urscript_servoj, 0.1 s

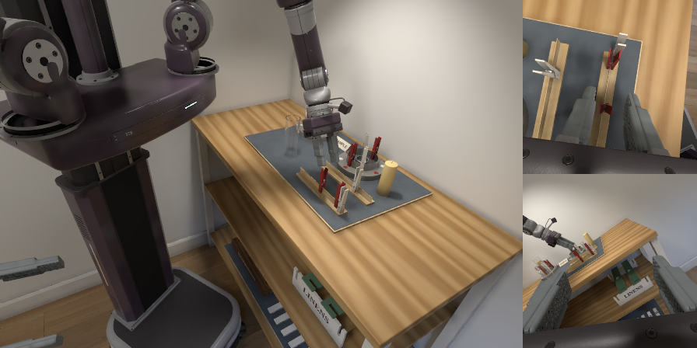R joints 79 57 44 74 -132 -89 -154, 258 -346 1019, 60 79 -7, 72 -58 -38, 94. L joints 33 13 78 70 -102 -26 -138, 414 305 956, 41 -25 -88, -52 -85 0, 33. Torso joints 856. Base. Camera 625 -408 1408, -42 70 -57, 85 52 2
servoj([1.3845, 0.9907, 0.7702, 1.2975, -2.3062, -1.5569, -2.6913]) # right
rq_move(0) # right
servoj([0.5822, 0.2197, 1.3666, 1.2227, -1.7852, -0.4616, -2.4135]) # left
rq_move(164) # left
set_torso([0.856])
set_base([0.000, 0.000, 0.0000])

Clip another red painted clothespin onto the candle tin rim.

servoj([0.5826, 0.2264, 1.3924, 1.1944, -1.7618, -0.4584, -2.4404]) # left
